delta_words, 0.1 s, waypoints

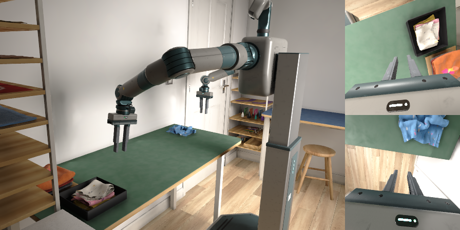R 264 487 2122, 0 100 0, -80 0 59, 35. L -231 450 1164, -8 99 -11, -73 -14 -67, 34. Base. Camera 1396, 1 24 97, 100 -2 0

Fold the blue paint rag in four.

R right 0 tipaway 0 L right 22 up 6 away 58 tipaway 2 cw 5 tipright 2 B500499500
